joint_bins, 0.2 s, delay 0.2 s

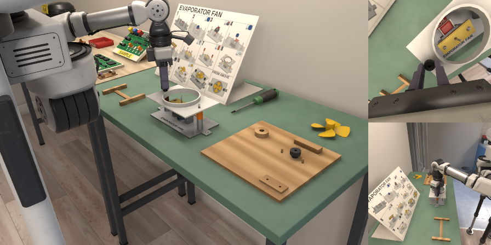R joints -92 98 76 122 76 97 -8, 581 194 94, 0 0 -100, -41 -91 0, 24. Torso joints 584. Base. Camera 96 -648 483, 48 73 -48, 82 -57 -6

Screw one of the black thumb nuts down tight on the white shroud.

128 129 128 128 128 127 212 35 128 128 128 128
